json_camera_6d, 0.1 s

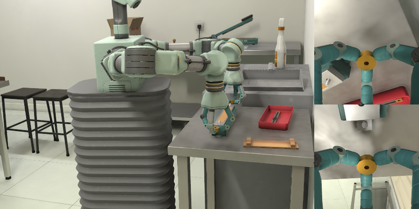R 202 95 1331, 6 96 26, 60 18 -78, 21, tips 0 -19 132, 17 9 132, -16 9 132. L 333 -5 1686, 5 96 26, 41 -26 88, 21, tips 0 18 132, 16 -9 132, -16 -9 131. Base. Camera 483, -5 -96 -26
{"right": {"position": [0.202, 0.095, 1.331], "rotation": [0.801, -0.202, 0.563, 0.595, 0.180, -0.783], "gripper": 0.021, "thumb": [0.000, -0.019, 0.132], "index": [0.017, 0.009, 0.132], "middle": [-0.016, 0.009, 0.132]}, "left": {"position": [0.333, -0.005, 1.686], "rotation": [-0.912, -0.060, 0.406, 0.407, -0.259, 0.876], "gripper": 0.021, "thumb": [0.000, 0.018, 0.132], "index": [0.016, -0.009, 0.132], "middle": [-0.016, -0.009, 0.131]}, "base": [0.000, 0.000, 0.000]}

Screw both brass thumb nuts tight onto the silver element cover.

{"right": {"position": [0.209, 0.055, 1.344], "rotation": [0.535, -0.253, 0.806, 0.843, 0.099, -0.528], "gripper": 0.006, "thumb": [0.000, -0.014, 0.129], "index": [0.011, 0.006, 0.128], "middle": [-0.009, 0.005, 0.128]}, "left": {"position": [0.323, -0.035, 1.657], "rotation": [-0.991, 0.018, 0.129, 0.120, -0.267, 0.956], "gripper": 0.007, "thumb": [0.000, 0.012, 0.128], "index": [0.007, -0.004, 0.126], "middle": [-0.007, -0.004, 0.126]}, "base": [0.000, 0.000, 0.000]}
